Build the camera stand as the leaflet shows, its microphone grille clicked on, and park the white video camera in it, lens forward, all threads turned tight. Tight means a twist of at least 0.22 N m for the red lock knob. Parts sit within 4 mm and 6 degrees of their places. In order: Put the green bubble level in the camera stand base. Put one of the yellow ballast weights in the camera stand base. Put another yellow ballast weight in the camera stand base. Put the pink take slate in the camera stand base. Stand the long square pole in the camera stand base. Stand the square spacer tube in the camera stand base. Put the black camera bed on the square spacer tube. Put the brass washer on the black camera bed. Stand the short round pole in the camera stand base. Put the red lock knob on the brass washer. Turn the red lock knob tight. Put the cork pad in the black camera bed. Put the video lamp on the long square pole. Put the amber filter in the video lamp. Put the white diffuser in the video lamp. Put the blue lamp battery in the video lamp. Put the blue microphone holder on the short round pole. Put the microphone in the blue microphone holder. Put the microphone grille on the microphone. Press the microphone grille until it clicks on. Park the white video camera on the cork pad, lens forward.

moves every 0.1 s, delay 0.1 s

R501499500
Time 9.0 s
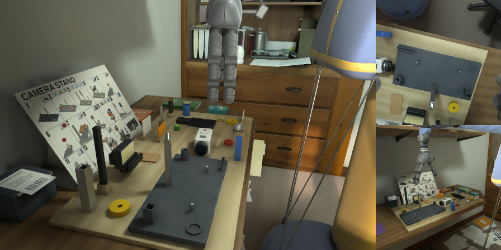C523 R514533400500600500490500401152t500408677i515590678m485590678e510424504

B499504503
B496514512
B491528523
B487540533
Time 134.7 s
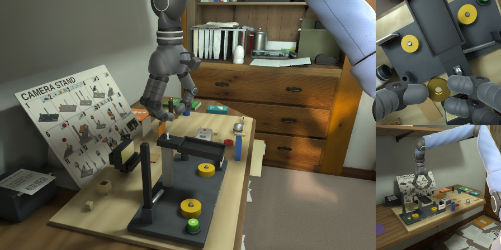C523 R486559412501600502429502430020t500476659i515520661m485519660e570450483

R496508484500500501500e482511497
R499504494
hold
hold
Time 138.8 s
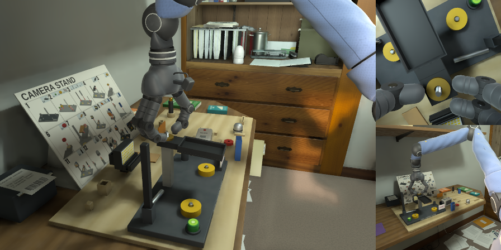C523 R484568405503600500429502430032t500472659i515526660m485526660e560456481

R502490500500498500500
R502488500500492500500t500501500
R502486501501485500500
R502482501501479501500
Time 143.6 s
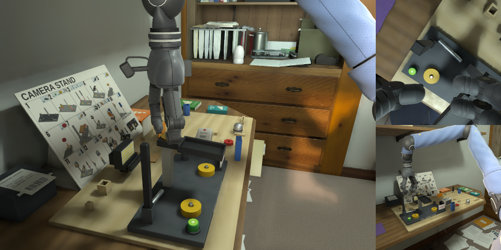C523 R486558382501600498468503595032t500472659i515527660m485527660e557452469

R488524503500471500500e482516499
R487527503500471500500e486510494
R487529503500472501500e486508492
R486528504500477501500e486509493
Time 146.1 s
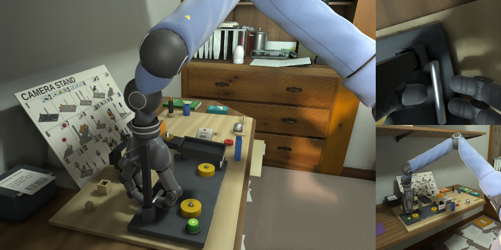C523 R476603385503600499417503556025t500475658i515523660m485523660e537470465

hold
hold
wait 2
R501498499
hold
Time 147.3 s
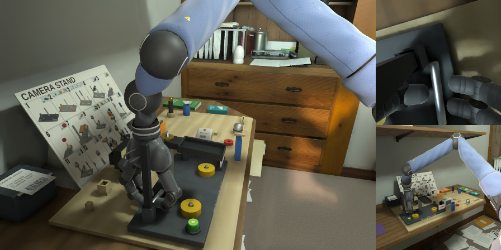C523 R476603385502600499417502556019t500479658i515520660m485521660e537471466

Rt500503500i500495500m500496500
Rt500503500m500496500
Rt500503500i500495500m500496500
Rt500504500i500495500m500496500
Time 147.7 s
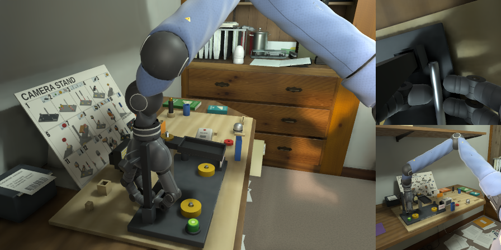C523 R476604385502600499417502556011t500482659i515515660m485517660e537471466

Rt500499500i500495500m500501500
Rt500500499i500500501m500500501
Rt500502498i500500499m500499499
Rt500504498i500499499m500497499
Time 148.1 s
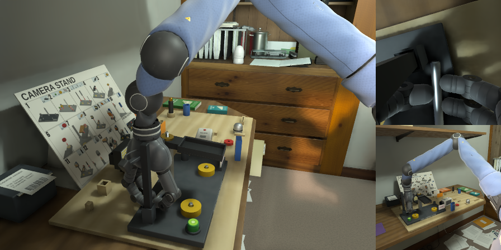C523 R476603385502600499417502556008t500483659i515511660m485516660e537471466

Rt500504498i500497498m500496498
hold
hold
hold
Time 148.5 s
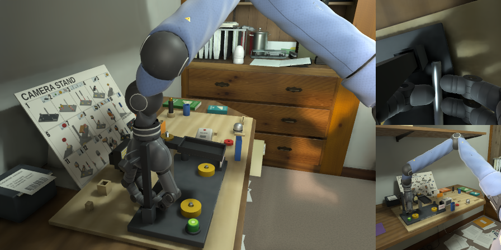C523 R476604385502600499417502556006t500484658i515511660m485514660e537471466

R502497500i500497498
R502495500
R501493499
R501492499
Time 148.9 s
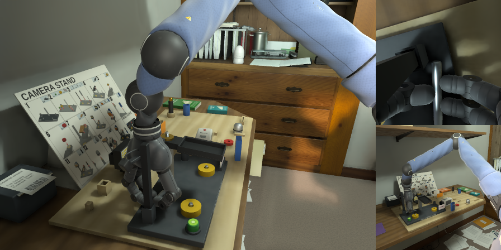C523 R476603385502600499417502556005t500484658i515511659m485514659e537470466

R501491500
R501489500
R501488499
R501490499
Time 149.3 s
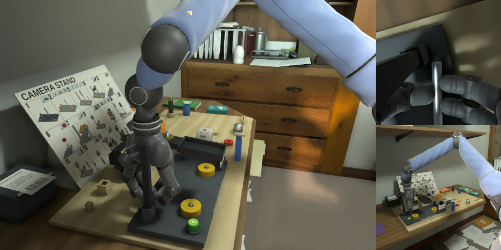C523 R476600385502600499417502556005t500484658i515511659m485514659e538469466

R501494500
hold
hold
R502492500
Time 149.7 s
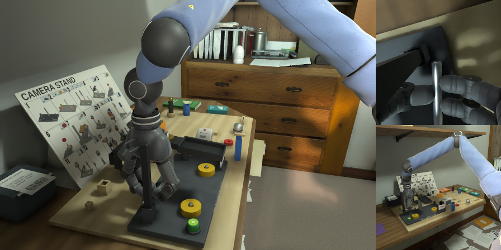C523 R476597385502600499417502556005t500484658i515511659m485514659e539468466

R502485500
R502478499
R501473499
R501468500e509490499
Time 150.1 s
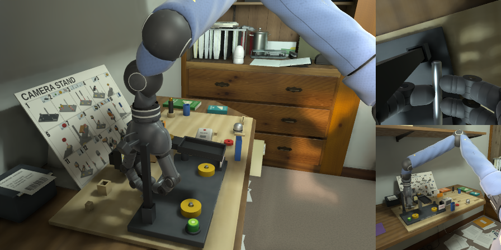C523 R476592385502600499417502556005t500484658i515511659m485514659e541465466

R501464500e510489499
R501460500e512486496
R502457500e513484495
R505457503e515484497
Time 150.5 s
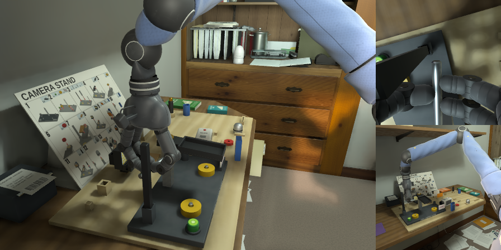C523 R476577385502600499417502556005t500484658i515511659m485514659e547459466

R507458507e517486502
R510463515499499501500
R511469520496498502500
R511477521492496505500
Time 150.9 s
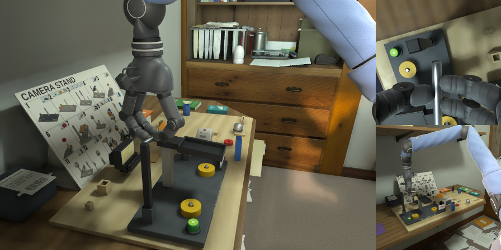C523 R478560388501600498417502556005t500484658i515511659m485514659e556453469

R510484519488494507500
R510490518487494507500
R510492517487494507500
R510493516487494506500
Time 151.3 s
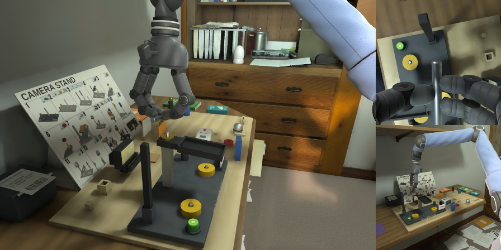C523 R482553397493598481413503549005t500484658i515511659m485514659e566461494

R509494516488494505500e511554557
R508496515489495505500e514544545
R506498513490496504500e527516530
R507497511491496503500e537493517
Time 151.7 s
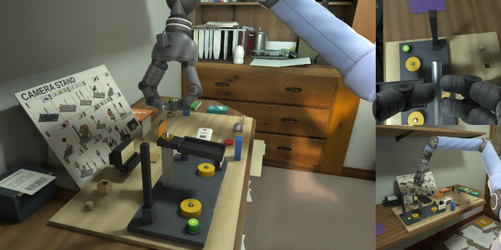C523 R485551404487592462409503541005t500484658i515511659m485514659e573481517

R507497511492496503500e540486512
R508499515490496504500e545486512
R508501520486495504500e550485512
R509502523484494504500e548486509
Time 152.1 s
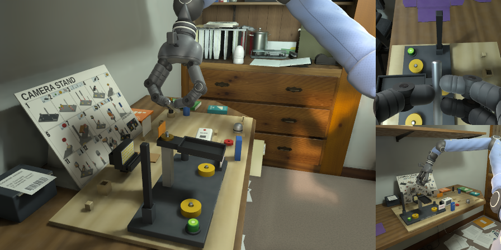C523 R488551409485585449406504534005t500484658i515511659m485514659e590475523

R509504524484493504500e540488506
R508506523483493504500e529493504
R508508522483494504500e518500505
R507510522483494503500e507509509
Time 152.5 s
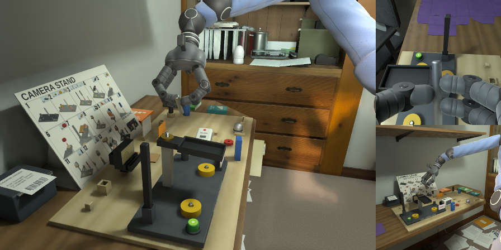C523 R491553418487569429403506523005t500484658i515511659m485514659e608469525

R507512521483493502500e498518513
R506514519483493502500e491529518
R505516518483493501500e488540524
R505518516483493500500e483547525
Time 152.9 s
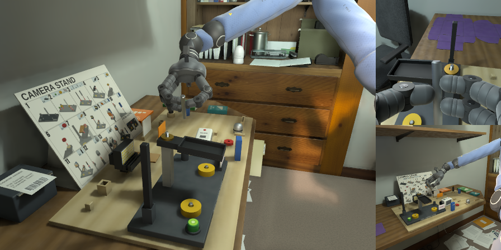C523 R494558427492549413401506512005t500484658i515511659m485514659e610475530

R504520515483493500500e481553525
R502522513483493500500
R501524512483493500500
R500526510484494499500
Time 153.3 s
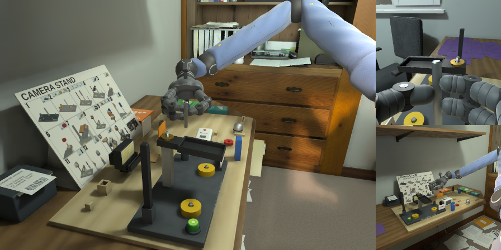C523 R495566434501525403400508501005t500484658i515511659m485514659e603496540

R499527507485494498500e468561510
R499526504489495499500e466543501
R499522502495497499500e475524497
R501512501
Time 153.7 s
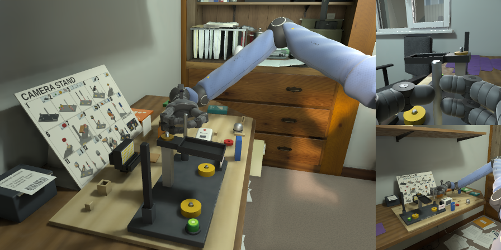C523 R494578438510504401401508491005t500484658i515511659m485514659e592518544

hold
R501499500
hold
Rt500503499i500496498m500498500
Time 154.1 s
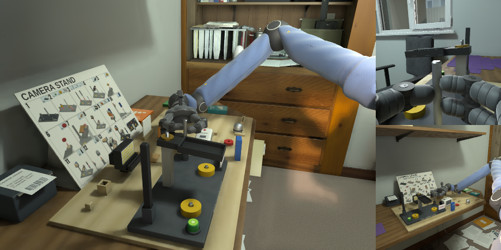C523 R494581438511503401401509489005t500484658i515511659m485514659e589520544

hold
R501498499499500501500
R501500499
R501502499499500501500
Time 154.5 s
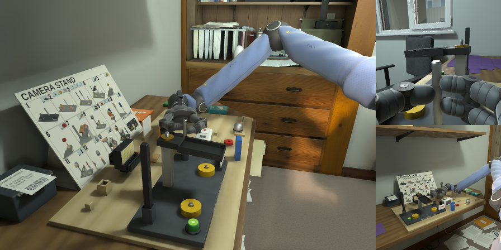C523 R494581438511502401401508489005t500484658i515511659m485513660e589521544

R501503499
R501502500
R502502500
R502502500
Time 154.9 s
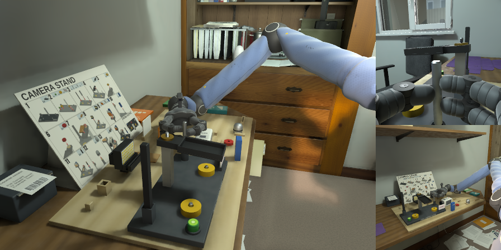C523 R494583438511501401401508489005t500484658i515511659m485513660e588522544

R501503499
R501504499
R501506500
R501506500
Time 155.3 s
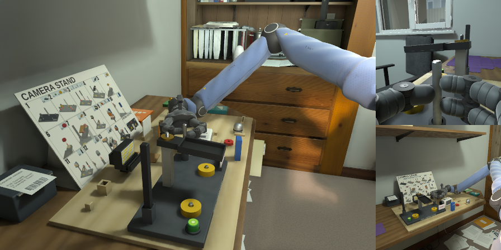C523 R494585438511501401401508489005t500484658i515511659m485513660e587522543

R501505499
R502504499
R502503499
R501501499
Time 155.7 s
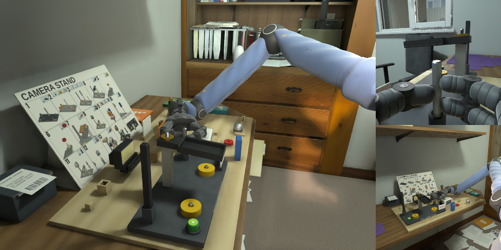C523 R494588438511501401401508489005t500484658i515511659m485513660e586523543

hold
R501499500
hold
hold
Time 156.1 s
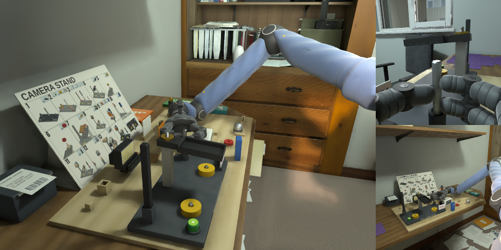C523 R494589438511501401401508489005t500484658i515511659m485513660e585524543

Rt500502499i500497498
Rt500501500i500499500m500499500
Rt500499500i500501500m500501500
Rt500497500i500503500m500503500
Rt500496500i500504500m500504500
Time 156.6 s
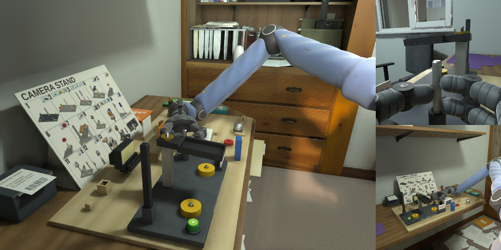C523 R494589438511501401401508489006t500484659i515511660m485514660e585524543

Rt500494500i500508500m500506500
R501497499t500487501i500515500m500513500
R501495499t500487500i500516500m500514500
R502486499t500491500
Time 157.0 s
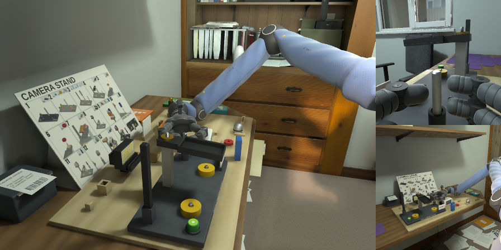C523 R494589438511501401401508489026t500474659i515522660m485523660e585524543

R502474500
R502462501502500500500
R503455502504501501500
R506462502509506501500e530461499
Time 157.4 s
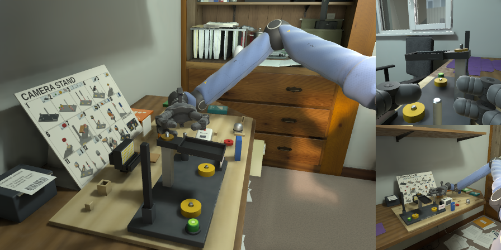C523 R494577438511504401401508489041t500468659i515531660m485531660e589519544

R508473503513511501500e538446494
R509479504515513501500e540437487
R509482505516515500500e543441484
R510484506517516499500e550449485
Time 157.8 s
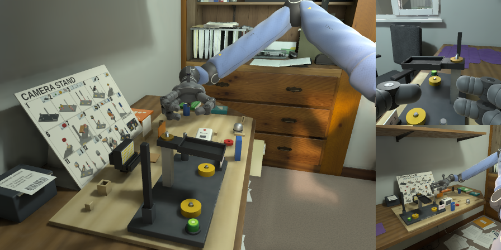C523 R497566440495522403400507507041t500468659i515531660m485531660e605496541

R513486507517517498500e555457486
R515488509517518497500e552457480
R516490510517518496500e545450470
R515492509517517495500e536447462
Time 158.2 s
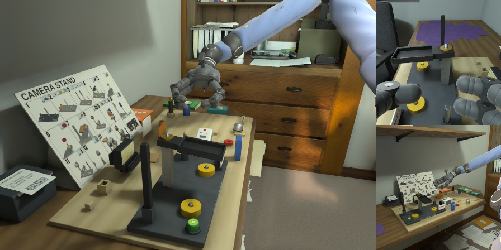C523 R502562444472546416406506534041t500468659i515531660m485531660e628475533

R513494507515516494500e530459467
R512497507513515493500e531489490
R514499509514516492500e532513510
R516501511514517490500e526519515
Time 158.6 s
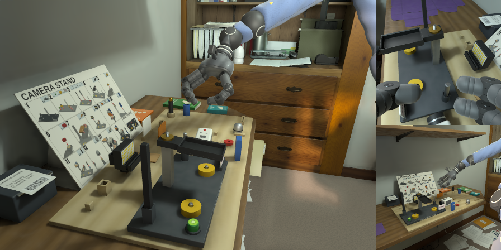C523 R507561448459565436418504557041t500468659i515531660m485531660e644459521

R518502511514518489500e514511508
R517504510514518488500e501501500
R516506510513517486500e489495496
R515509510512518485500e479494497
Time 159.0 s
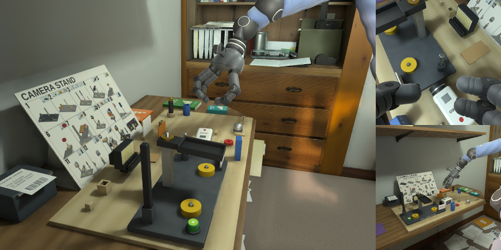C523 R514563455458582463437503578041t500468659i515531660m485531660e653464525

R514511510511518485500e471496499
R514513510510518484500e463499501
R514516510509518483500e456503503
R513517510508518483500e451507505
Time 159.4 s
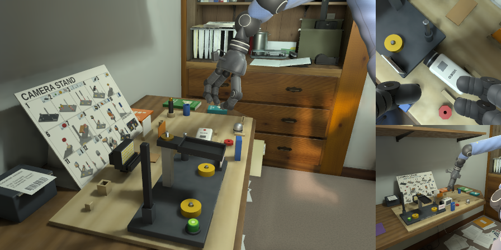C523 R521569461470594486461501592041t500468659i515531660m485531660e644463525

R512519509506518482500e447513508
R512521509505518482500e448512505
R512526509503519485500
R513529509501521490500
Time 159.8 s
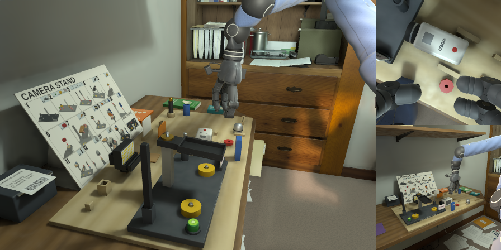C523 R527578467492600499488500599041t500468659i515531660m485531660e625468528

R514534510501522494500
R513537510500520498500
R510535508500513499500
R507529505
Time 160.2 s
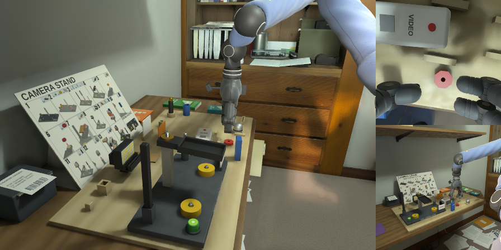C523 R532593471499600500518500598041t500468659i515531660m485531660e619473530

R504517502
hold
R501499499
hold
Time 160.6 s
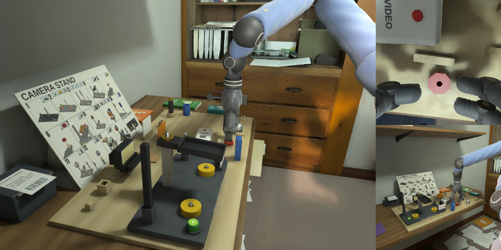C523 R534600472500600501520499598041t500468659i515531660m485531660e617476532

hold
hold
R500504499500502500500
R500510499500504500500
R500513499
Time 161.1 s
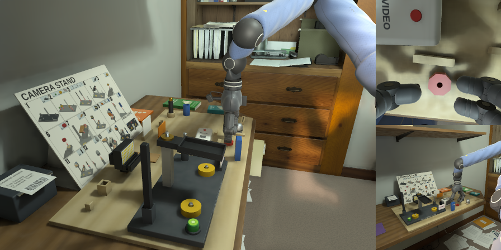C523 R534601472500600501522499598041t500468659i515531660m485531660e616477533

R501512499500501501500
R501509499
R501505500
R501503500
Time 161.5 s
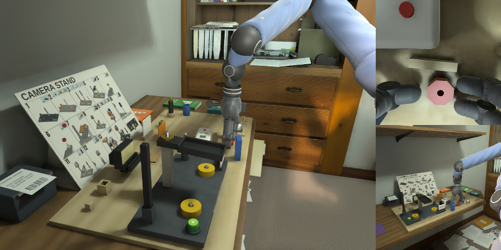C523 R533607472500600500523500597041t500468659i515531660m485531660e614480534

R501502499
R501501499
hold
hold
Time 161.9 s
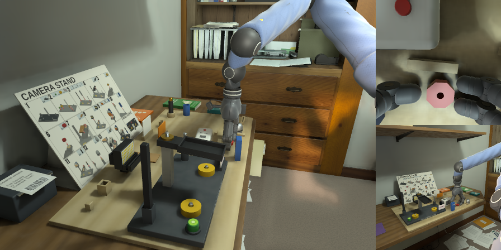C523 R533608472500600500523500597041t500468659i515531660m485531660e613480534

hold
Rt500506500i500495500m500495500
R501499499500500499500
Rm500495500
Rt500503500i500496500m500495500
Ri500496500m500495500
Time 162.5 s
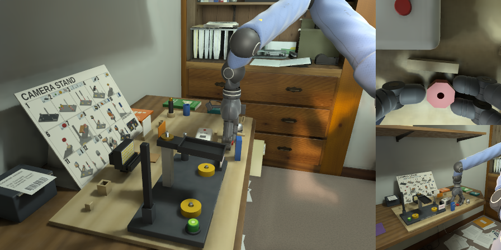C523 R534608472500600500523500597030t500473659i515526660m485526660e613480534

Rt500502500i500496501m500495500
Rt500498500i500496501m500500499
R501498500i500495500m500501499
R501496500t500502499i500499499m500497499
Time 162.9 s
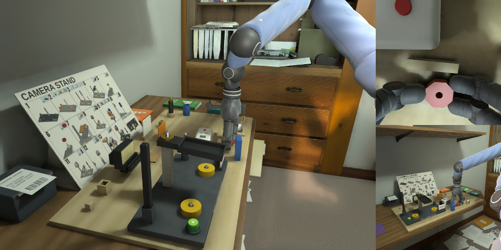C523 R534608472500600500523500597027t500473659i515522661m485523660e613480534

R501494499t500508496i500497497m500494498
R501490499t500509496m500493498
R500485499i500495498
R497478496t500507497m500493498
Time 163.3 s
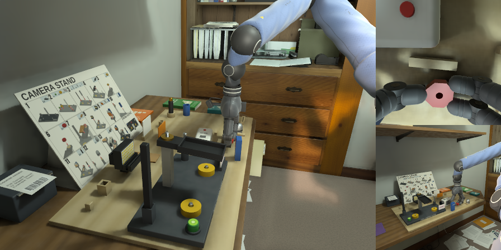C523 R534605472500600500523500597024t500475658i515522659m485522659e614479534

R493473491t500507497i500494498
R487466484500498500500t500508497m500492497
R483462477500495500500i500493498
R480463471500492500500t500510496i500492497m500491496
